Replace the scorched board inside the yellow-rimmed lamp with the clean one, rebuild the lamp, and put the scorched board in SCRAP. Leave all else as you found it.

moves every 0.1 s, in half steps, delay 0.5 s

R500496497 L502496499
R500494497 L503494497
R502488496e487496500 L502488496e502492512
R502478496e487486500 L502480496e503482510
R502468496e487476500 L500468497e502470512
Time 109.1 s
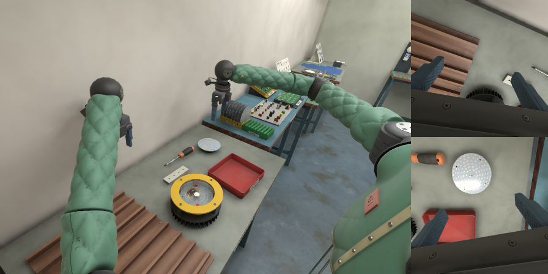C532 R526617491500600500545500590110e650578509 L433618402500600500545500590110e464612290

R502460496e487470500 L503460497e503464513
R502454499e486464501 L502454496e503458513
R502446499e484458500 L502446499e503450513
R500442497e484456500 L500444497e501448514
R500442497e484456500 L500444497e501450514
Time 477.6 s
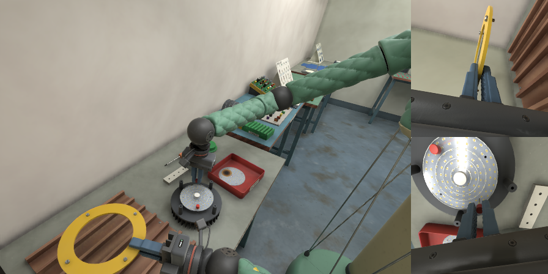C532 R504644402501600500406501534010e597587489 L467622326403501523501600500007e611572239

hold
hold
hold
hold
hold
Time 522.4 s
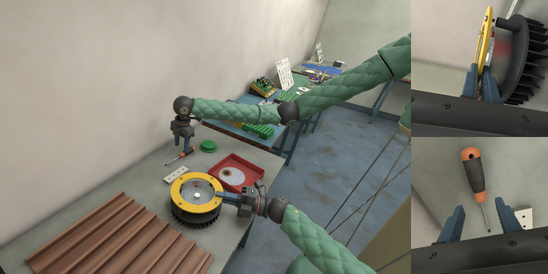C532 R484651465500600501575501434050e610603484 L521643386403502523502600500007e617599262

hold
hold
hold
hold
hold
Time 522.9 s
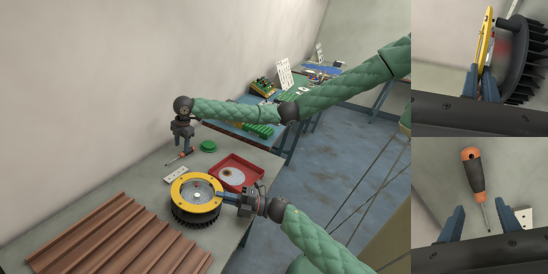C532 R484651465500600501575501434050e610603484 L521643386403502523502600500007e617599262

hold
hold
hold
hold
hold
L503496500500500503500
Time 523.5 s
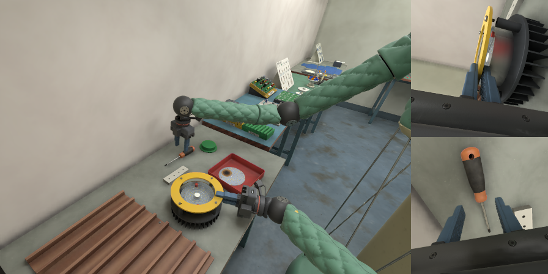C532 R484651465500600501575501434050e610603484 L521643386403502523502600500007e617599262

L504496499498500504500
hold
hold
hold
hold
hold
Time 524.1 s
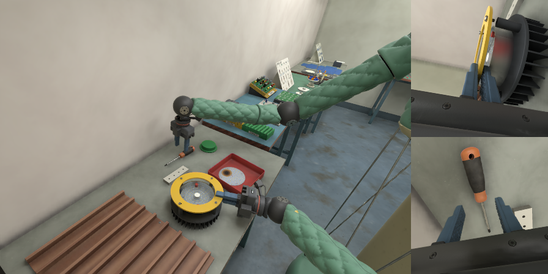C532 R484651465500600501575501434050e610603484 L521643386403501523501600500007e617599262

hold
hold
hold
hold
hold
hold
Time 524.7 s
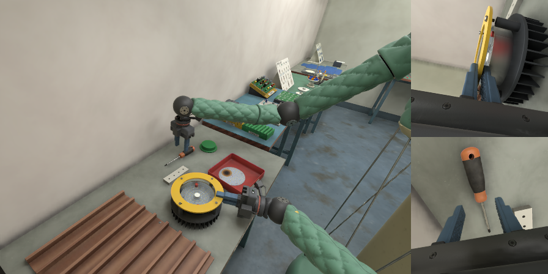C532 R484651465500600501575501434050e610603484 L521643386403501523501600499007e617599262

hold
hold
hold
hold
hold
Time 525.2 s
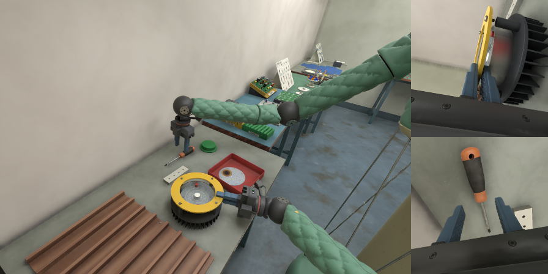C532 R484651465500600501575501434050e610603484 L521643386403501523501600499007e617599262

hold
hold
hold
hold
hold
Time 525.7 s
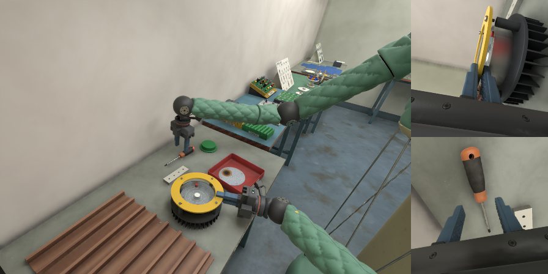C532 R484651465500600501575501434050e610603484 L521643386403501523501600499007e617599262

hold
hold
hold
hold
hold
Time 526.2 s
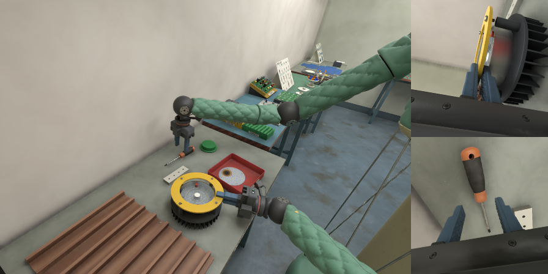C532 R484651465500600501575501434050e610603484 L521643386403501523501600499007e617599262

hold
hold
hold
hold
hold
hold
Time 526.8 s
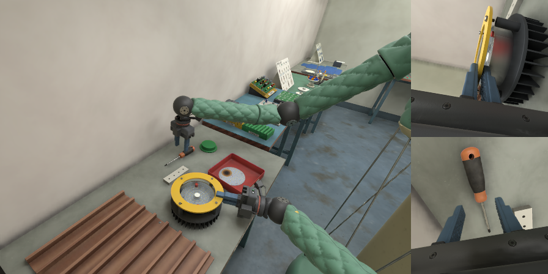C532 R484651465500600501575501434050e610603484 L521643386403501523501600499007e617599262

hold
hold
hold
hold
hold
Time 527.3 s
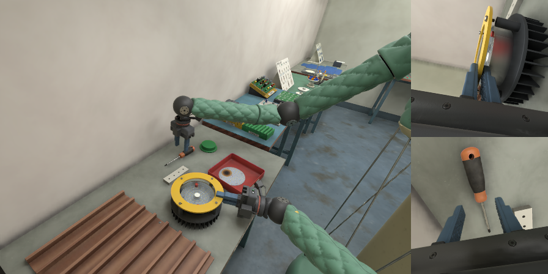C532 R484651465500600501575501434050e610603484 L521643386403501523501600499007e617599262

L504496502
hold
hold
L500494500
hold
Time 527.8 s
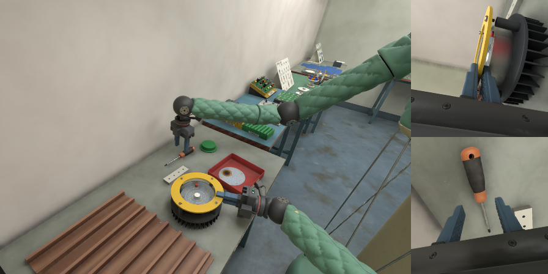C532 R484651465500600501575501434050e610603484 L521643386403501523501600499007e617599262

hold
hold
hold
hold
hold
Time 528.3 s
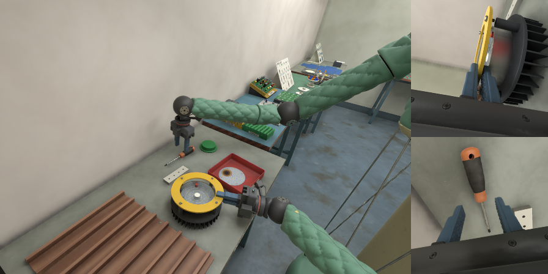C532 R484651465500600501575501434050e610603484 L521643386403501523501600499007e617599263

hold
hold
hold
hold
hold
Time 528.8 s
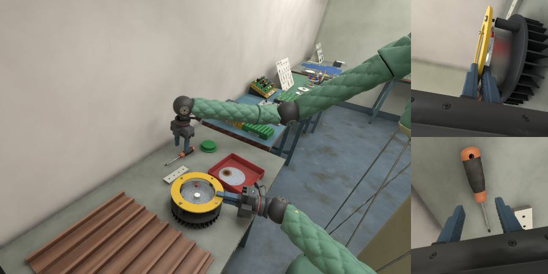C532 R484651465500600501575501434050e610603484 L521643386403501523501600499007e617599263

hold
hold
hold
hold
hold
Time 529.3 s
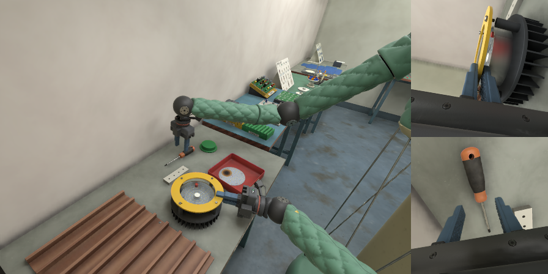C532 R484651465500600501575501434050e610603484 L521643386403501523501600499007e617599263

L503496500
L503498500
L503500500
L503502500
hold
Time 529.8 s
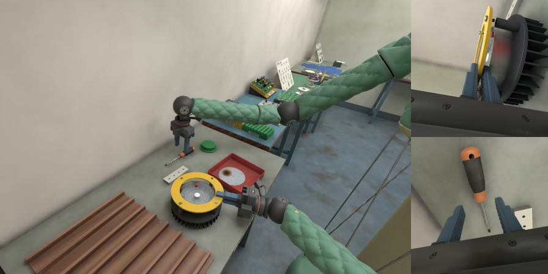C532 R484651465500600501575501434050e610603484 L521643386403501523501600499007e617599263

L503498500
hold
hold
hold
hold
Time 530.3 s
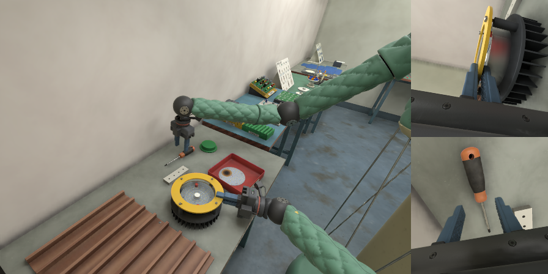C532 R484651465500600501575501434050e610603484 L521644386403500523500600499007e618600263

hold
hold
hold
hold
hold
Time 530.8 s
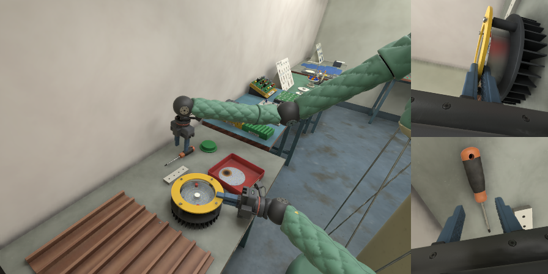C532 R484651465500600501575501434050e610603484 L521644386403501523501600499007e618600263

hold
hold
hold
hold
hold
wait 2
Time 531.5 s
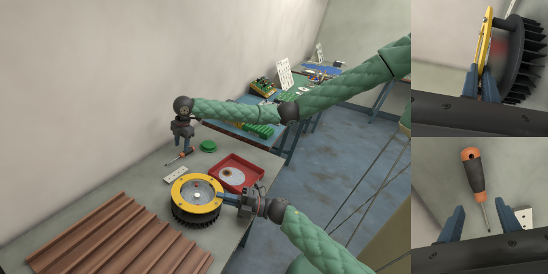C532 R484651465500600501575501434050e610603484 L521644386403501523501600499007e618600263

L502490499
L502486499
L500486500
hold
hold
hold
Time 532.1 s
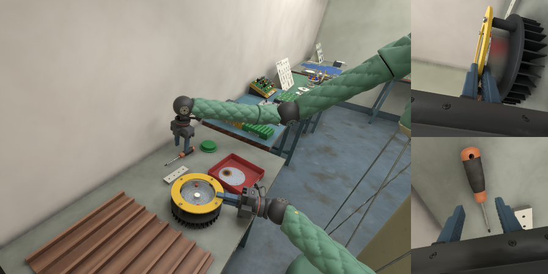C532 R484651465500600501575501434050e610603484 L521644386403501523501600499007e618600263

hold
hold
hold
hold
hold
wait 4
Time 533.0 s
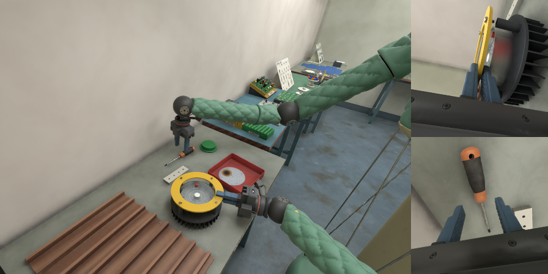C532 R484651465500600501575501434050e610603484 L521642386403501523501600499007e617599263

hold
hold
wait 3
L504496499
L504498499501502502500
hold
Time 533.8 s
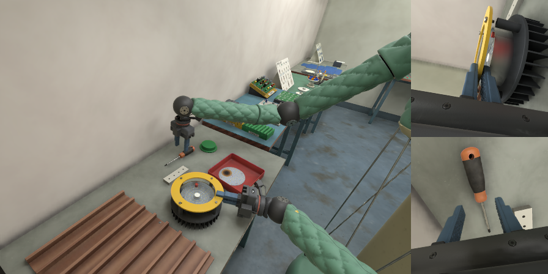C532 R484651465500600501575501434050e610603484 L521642386403501523501600499007e617599262

hold
hold
hold
hold
hold
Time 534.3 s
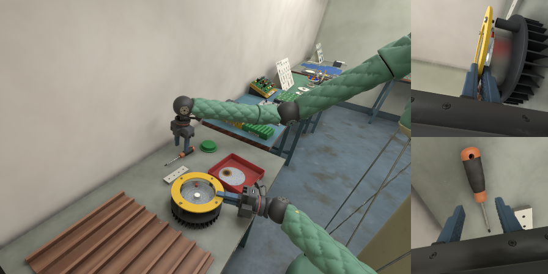C532 R484651465500600501575501434050e610603484 L521643386403501524501600500007e618599262

hold
hold
hold
hold
hold
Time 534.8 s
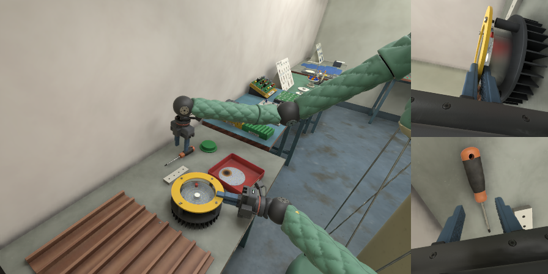C532 R484651465500600501575501434050e610603484 L521643386403501524501600500007e618599262

hold
hold
hold
hold
hold
hold
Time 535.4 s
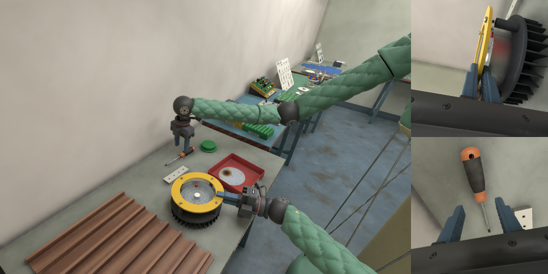C532 R484651465500600501575501434050e610603484 L521643386403501524501600500007e618599262

hold
L504496499
L504500499
L502502499
hold
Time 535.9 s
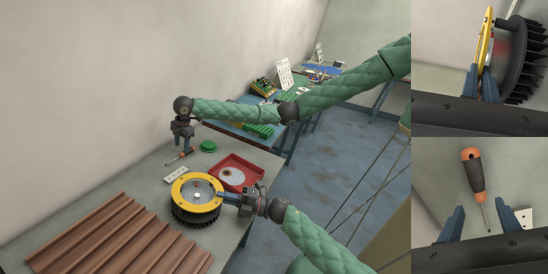C532 R484651465500600501575501434050e610603484 L521643386403501524501600500007e618599262

hold
L503496500
hold
L503496500
hold
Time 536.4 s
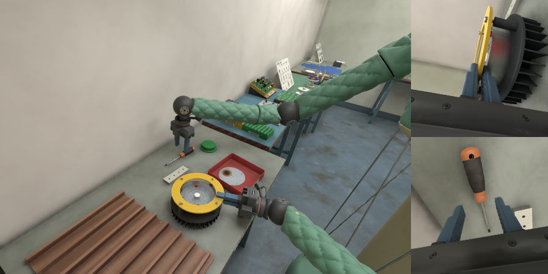C532 R484651465500600501575501434050e610603484 L521644386403501524501600500007e618600262

hold
hold
hold
hold
hold
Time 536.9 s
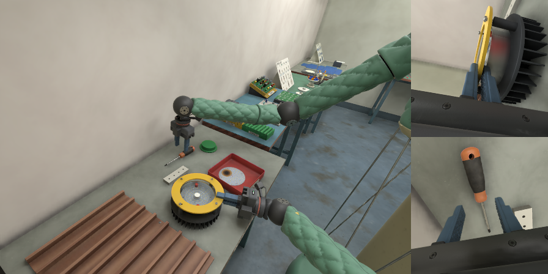C532 R484651465500600501575501434050e610603484 L521644386403501524501600500007e618600262

hold
hold
hold
hold
hold
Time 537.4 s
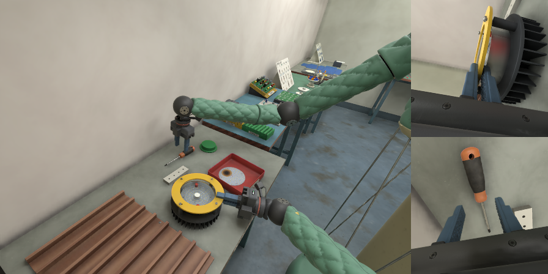C532 R484651465500600501575501434050e610603484 L521644386403501524501600500007e618600262

hold
hold
L501490502
L501486502
hold
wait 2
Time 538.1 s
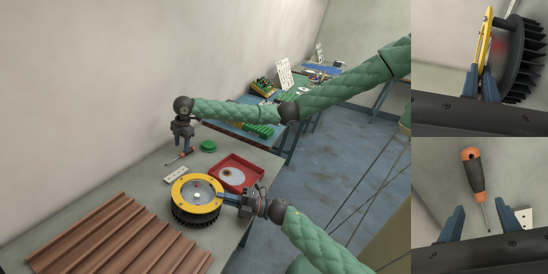C532 R484651465500600501575501434050e610603484 L521644386403501524501600500007e618600262

hold
hold
L502494499
hold
hold
hold
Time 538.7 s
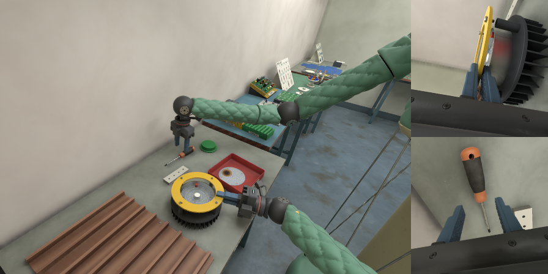C532 R484651465500600501575501434050e610603484 L521643386403501524501600500007e618599262

hold
hold
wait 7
L503498500
L503500500e490500510
L503502500
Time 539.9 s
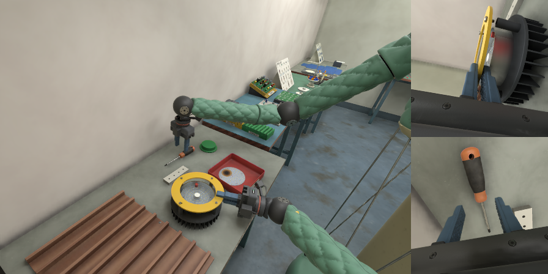C532 R484651465500600501575501434050e610603484 L521642386403501524501600500007e618599262

L500502500
L503502500
hold
hold
hold
hold
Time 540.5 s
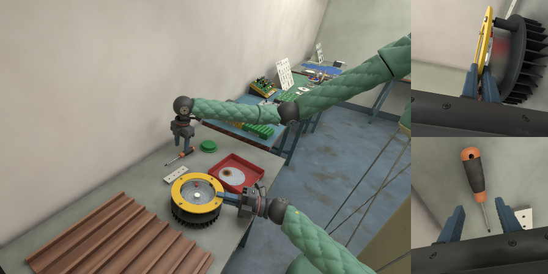C532 R484651465500600501575501434050e610603484 L521644386403501524501600500007e617599262

hold
hold
hold
hold
hold
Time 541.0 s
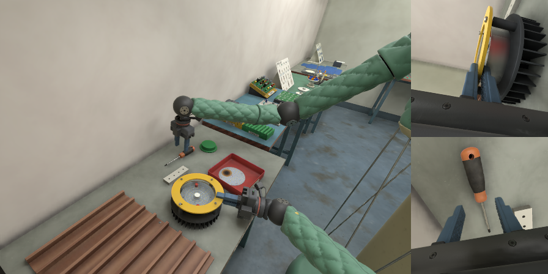C532 R484651465500600501575501434050e610603484 L521644386403501524501600500007e617599262

hold
hold
hold
hold
hold
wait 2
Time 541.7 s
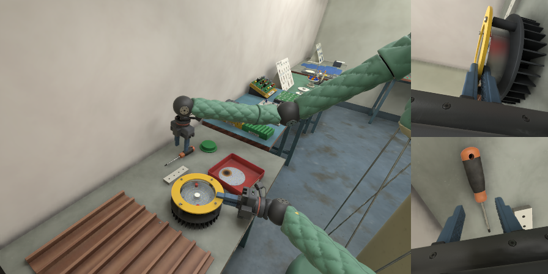C532 R484651465500600501575501434050e610603484 L521644386403501524501600500007e617599262

hold
L503492500
L503488500
L501486502
L500488500
L502490499
hold
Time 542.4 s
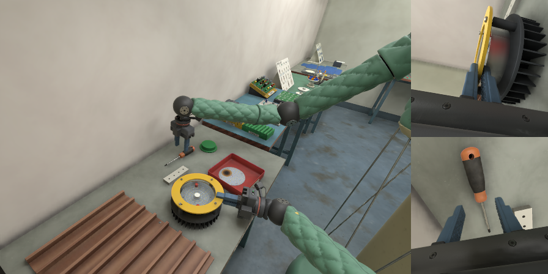C532 R484651465500600501575501434050e610603484 L521644386403501524501600500007e617599262

hold
hold
hold
hold
hold
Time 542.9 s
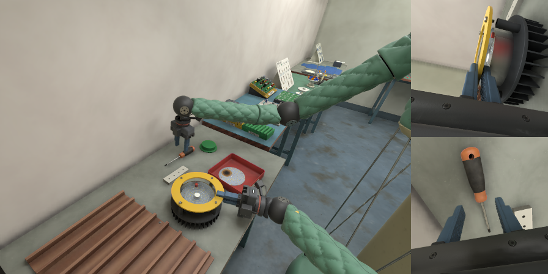C532 R484651465500600501575501434050e610603484 L521642386403501524501600500007e617599262

hold
hold
hold
hold
hold
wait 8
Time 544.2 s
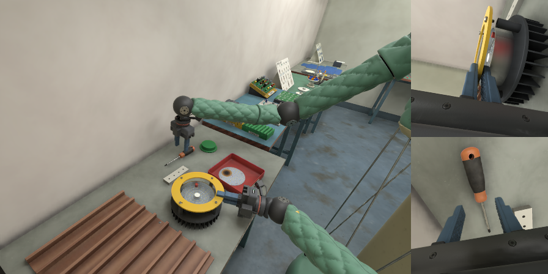C532 R484651465500600501575501434050e610603484 L521642386403501524501600500007e617599262

L503498500
hold
L503498500
hold
hold
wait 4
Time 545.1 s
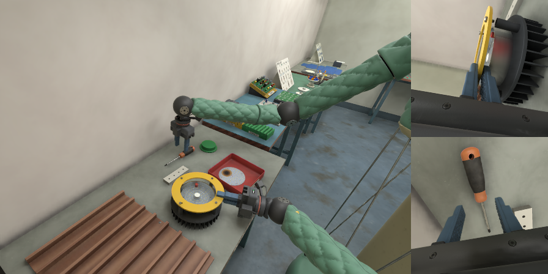C532 R484651465500600501575501434050e610603484 L521643386403501524501600500007e617599262

hold
hold
hold
hold
hold
